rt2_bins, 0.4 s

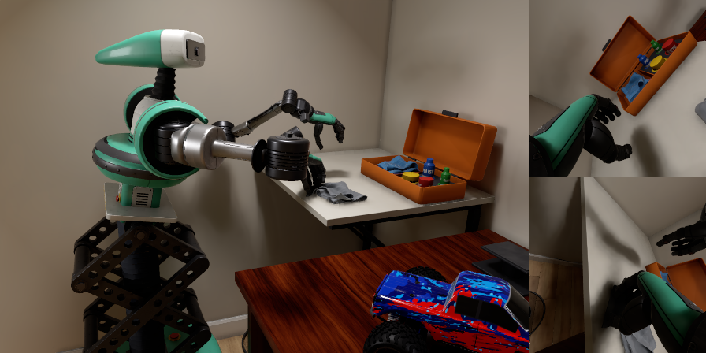R 521 -65 17, 23 -15 -96, 64 77 4, 28, tips 15 25 124, 21 68 125, 4 69 125, -12 68 121, -27 71 109. L 654 56 134, 34 16 -93, -93 20 -31, 56, tips 15 -11 125, 21 -82 126, 4 -82 125, -13 -82 122, -27 -85 109. Base. Camera -102 -1298 498, 33 89 -31, 94 -35 1

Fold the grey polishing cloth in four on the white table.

0 129 128 125 129 127 128 179 128 128 128 128 128 128 128 128 128 128 128 128 128 128 128 128 128 128 128 128 128 106 128 128 128 128 128 128 128 128 128 128 128 128 128 128 128 128 128 128
